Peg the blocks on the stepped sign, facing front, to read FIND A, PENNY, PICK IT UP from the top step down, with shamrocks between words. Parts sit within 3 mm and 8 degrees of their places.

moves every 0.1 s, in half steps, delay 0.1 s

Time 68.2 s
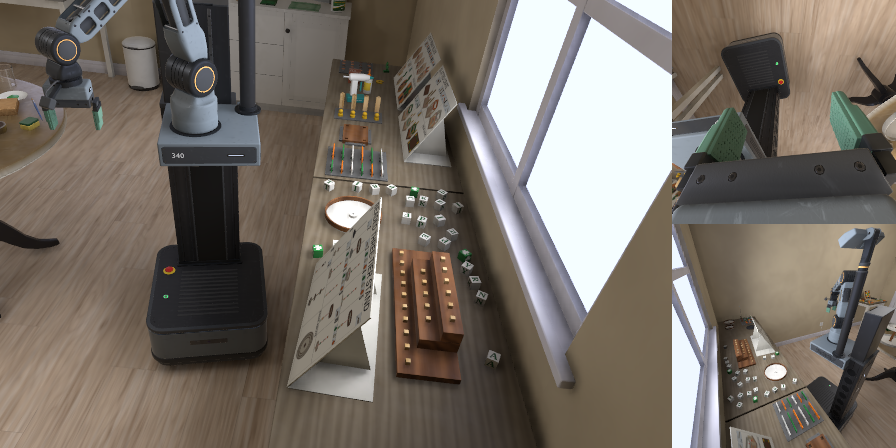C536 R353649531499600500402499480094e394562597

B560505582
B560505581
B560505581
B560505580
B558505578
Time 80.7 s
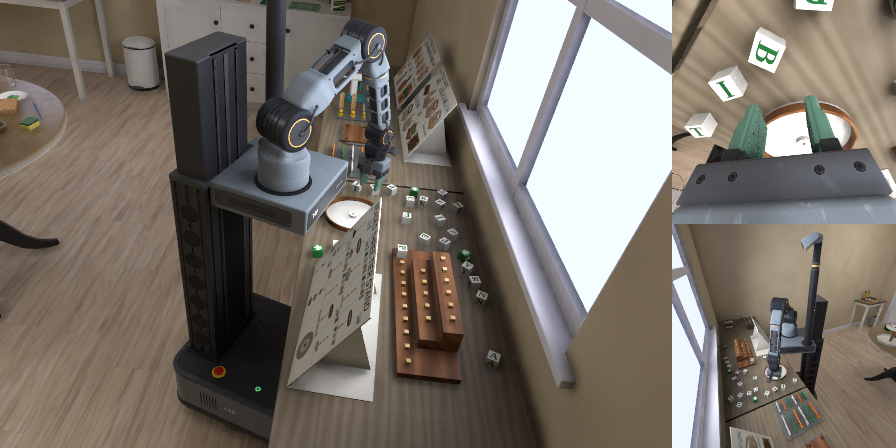C536 R548723612500600499584500446044e524596588

R471514542502492501500
R486510520
hold
R500500500500500500500
R501500498
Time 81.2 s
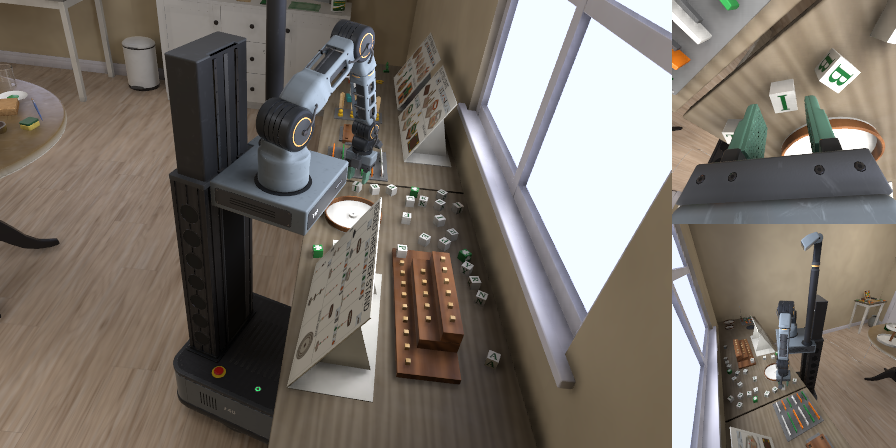C536 R540725623500600500588500453044e519599595

hold
R500504500
R500524500500498500500
R500544500500496500475
R500540500
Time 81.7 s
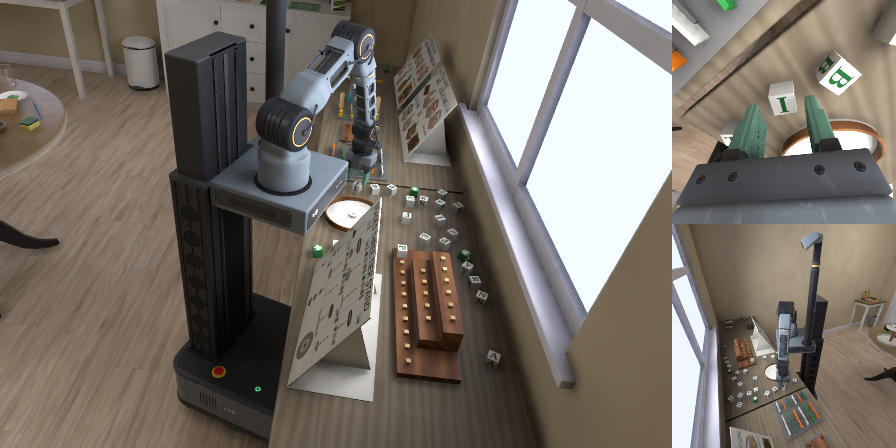C536 R541727623500600500589500454044e520601596

R500524500
hold
R500502500
hold
hold
